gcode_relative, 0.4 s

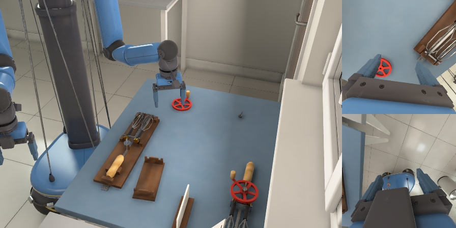R 588 -113 859, 0 0 -100, 0 -100 0, 94. L 350 418 829, 4 2 -100, -6 -100 -2, 94. Camera 1436 212 1631, -77 15 -61, 19 98 0

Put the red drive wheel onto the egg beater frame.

T2 G91 G1 X-52.8 Y54.6 Z-9.8 A-1.2 B1.7 C10.5 S94.0
